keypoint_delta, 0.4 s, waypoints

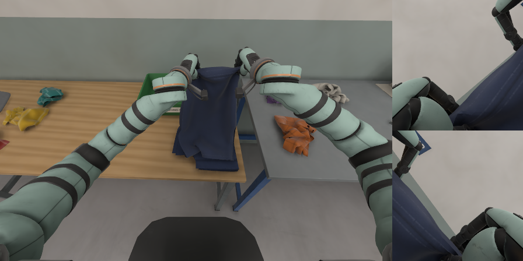R 141 254 482, -8 72 69, -23 -69 69, 2, tips 14 24 104, 18 39 104, 3 38 106. L 4 271 487, 26 69 68, -10 72 -69, 2, tips 13 -22 104, 18 -38 104, 4 -37 105. Base. Head 0 48. Camera 649, 0 78 63, 100 0 0

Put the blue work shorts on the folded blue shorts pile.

R505514515498496503500502497t503533484i496478486m502488492 L504512515500496503499503497t503466485i496521487m502511493 B500500500 E500500
